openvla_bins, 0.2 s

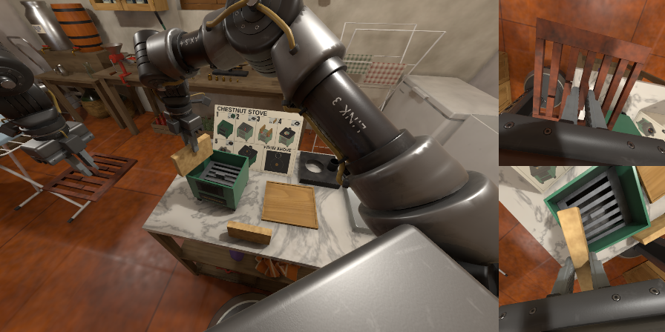R -194 -66 561, 0 70 72, 83 40 -39, 24. L -451 9 468, 0 70 72, 22 -70 68, 12. Base. Head -23 46. Camera 635, 0 -70 -72

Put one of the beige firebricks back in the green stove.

132 121 140 129 109 108 0 128 128 128 128 128 128 0 128 128 128 128 128
